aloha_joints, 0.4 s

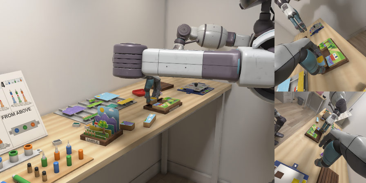R joints 64 81 -29 99 117 -80 -64, 598 -497 136, 1 0 -100, 24 97 1, 59, tips 21 18 154, 30 97 155, 5 97 155. L joints 121 15 -101 89 116 -48 -41, 648 -220 59, -1 -1 -100, 25 97 -1, 44, tips 21 -25 153, 30 -89 154, 6 -90 154. Torso joints 408. Base. Camera 150 1229 571, 36 -89 -30, -93 -37 0
[2.109, 0.254, -1.767, 1.562, 2.020, -0.839, -0.713, 0.37, 0.021, -0.025, 0.153, 0.030, -0.089, 0.154, 0.006, -0.090, 0.154, 1.123, 1.422, -0.501, 1.732, 2.045, -1.393, -1.112, 0.49, 0.021, 0.018, 0.154, 0.030, 0.097, 0.155, 0.005, 0.097, 0.155, 0.408, 0.000, 0.000, 0.000]

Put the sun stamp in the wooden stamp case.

[2.094, 0.252, -1.780, 1.560, 2.010, -0.822, -0.720, 0.25, 0.022, -0.037, 0.151, 0.030, -0.081, 0.153, 0.006, -0.086, 0.153, 1.123, 1.422, -0.501, 1.732, 2.045, -1.393, -1.111, 0.50, 0.021, 0.018, 0.154, 0.030, 0.097, 0.155, 0.005, 0.097, 0.155, 0.407, 0.000, 0.000, 0.000]
